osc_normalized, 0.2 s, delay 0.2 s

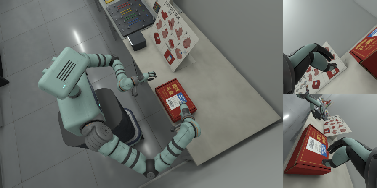R 516 -270 996, 17 19 -97, 41 88 25, 30, tips 12 18 104, 18 61 105, 4 61 105. L 472 10 972, 72 1 -69, -69 -1 -72, 16, tips 13 -25 104, 18 -53 105, 4 -54 105. Base. Camera 281 -440 1859, 7 39 -92, 90 -42 -11

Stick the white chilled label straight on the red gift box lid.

[0.008, -0.060, 0.018, 0.046, -0.017, -0.059, 0.24, 0.000, 0.000, 0.000, 0.000, 0.000, 0.000, 0.000, 0.000, 0.000, 0.000, 0.000, 0.000, 0.000, 0.000, 0.000, 0.59, 0.000, 0.000, 0.000, 0.000, 0.000, 0.000, 0.000, 0.000, 0.000, 0.000, 0.000, 0.000]
